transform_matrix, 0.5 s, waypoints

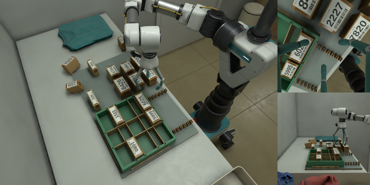R 429 -183 122, 0 0 -100, -100 -2 0, 85, tips 0 -49 200, 42 25 200, -42 24 200. Base. Camera 751 301 875, -28 -50 -82, -87 50 -1
matrix: 0.019 -1.000 0.001 0.429 -1.000 -0.019 0.002 -0.183 -0.002 -0.001 -1.000 0.122; gripper: 0.085; thumb: 0.000 -0.049 0.200; index: 0.042 0.025 0.200; middle: -0.042 0.024 0.200
base: 0.000 0.000 0.000

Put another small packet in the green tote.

matrix: 0.046 -0.999 -0.004 0.356 -0.999 -0.046 -0.003 -0.392 0.003 0.004 -1.000 0.108; index: 0.043 0.025 0.200
